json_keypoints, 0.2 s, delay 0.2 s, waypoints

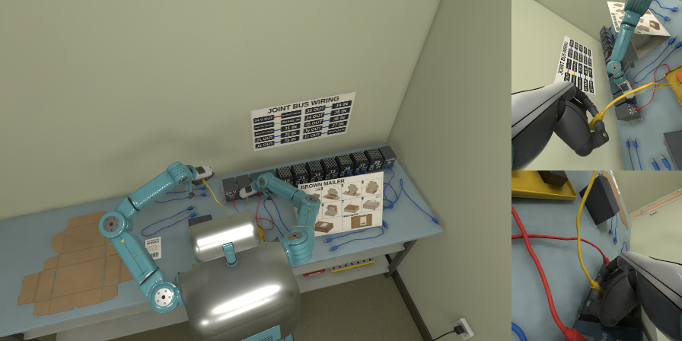R 585 -198 30, 33 -5 -94, 13 99 0, 0, tips 19 36 105, 19 57 108, 6 45 63. L 489 5 398, 31 11 -94, -32 95 0, 2, tips 18 -34 106, 19 -57 108, 7 -45 63. Base. Camera -397 26 1492, 61 -18 -78, -34 -94 -5
{"right": {"points": [545.2, -192.2, 143.3, 583.6, -207.7, 30.2, 586.3, -187.5, 30.2], "thumb": [18.7, 35.7, 104.9], "index": [19.0, 57.4, 108.2], "middle": [6.4, 44.7, 63.0]}, "left": {"points": [451.2, -7.5, 510.8, 485.3, 15.8, 397.7, 492.4, -4.9, 397.6], "thumb": [17.7, -33.7, 106.4], "index": [18.6, -56.6, 107.8], "middle": [6.5, -44.6, 63.1]}, "base": [0.0, 0.0, 0.000]}

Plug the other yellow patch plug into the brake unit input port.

{"right": {"points": [546.7, -193.2, 145.2, 585.5, -208.2, 32.2, 588.1, -188.4, 32.2], "thumb": [19.9, 55.7, 92.6], "index": [23.5, 34.2, 91.2], "middle": [6.4, 44.8, 62.9]}, "left": {"points": [452.8, -7.8, 509.8, 486.8, 15.1, 396.6, 493.7, -4.1, 396.6], "thumb": [19.2, -43.9, 101.7], "index": [20.2, -46.4, 100.9], "middle": [6.5, -44.6, 63.0]}, "base": [0.2, -0.1, 0.000]}
